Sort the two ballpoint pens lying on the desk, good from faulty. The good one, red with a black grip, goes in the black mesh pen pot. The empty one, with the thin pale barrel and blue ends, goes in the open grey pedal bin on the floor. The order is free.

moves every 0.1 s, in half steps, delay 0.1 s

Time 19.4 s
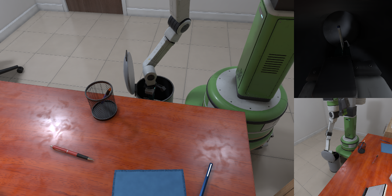C547 R497762493503600502530497595007e536632510

hold
R500498500
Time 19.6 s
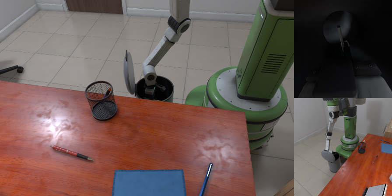C547 R497762493503600502530497595013e536632510

hold
hold
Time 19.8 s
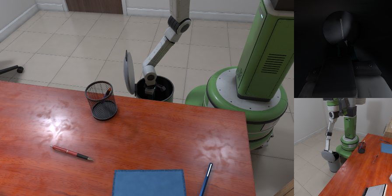C547 R497761493503600502530497595031e536632510

hold
hold
R500490500
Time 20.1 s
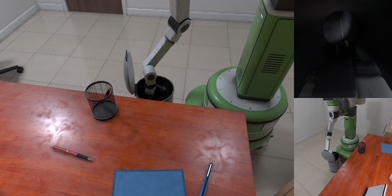C547 R497761493503600502530497595034e536632510

R500474500
R499450502e529478528
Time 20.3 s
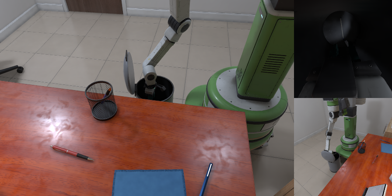C547 R497761493503600502530497595034e537632511

R497430500e550472527
R498410499498498499500e565470521
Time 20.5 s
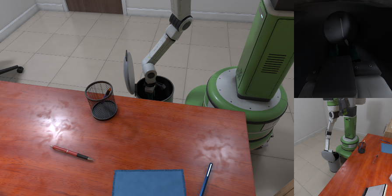C547 R497756494503600502530497595034e540630514

R498398496495498496500e557464527
R495392496495500493500e525454553
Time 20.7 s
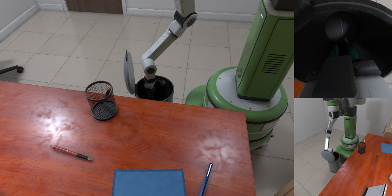C547 R497746493503600502529497596034e547626517

R491392493495500493500
R489392489493500489500e500460548
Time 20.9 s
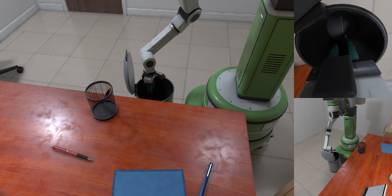C547 R497735493505600500529499596034e550621522

R488394483489500489500e500468536
R488400470485496493500e503470528
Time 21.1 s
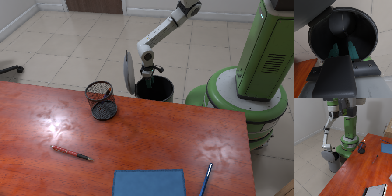C547 R496723492508600498529500596034e550617527

R492406455483492499500e507472523
R493412438478488503500e506478518
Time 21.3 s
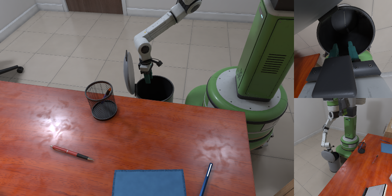C547 R495712489511599493528504596034e551614530

R491414427473486505500e502484514
R486416420469484504500e494492511
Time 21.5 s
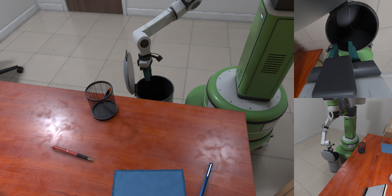C547 R494703483510598486524511596034e552611532

R484420416468484502500e485502506
R482422417469486501500e476510501
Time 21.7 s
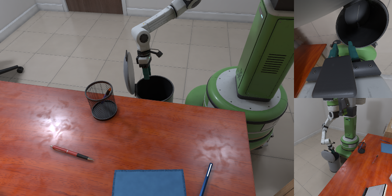C547 R493693475510597476519522596034e552610534

R479422417470486499500e467518497
R474422416471486498500e457526489
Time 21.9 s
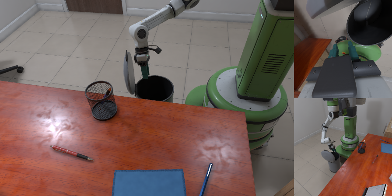C547 R491685466511593466514533594034e549611534

R472422417474488497500e450534483
R469424420477488494500e440540476
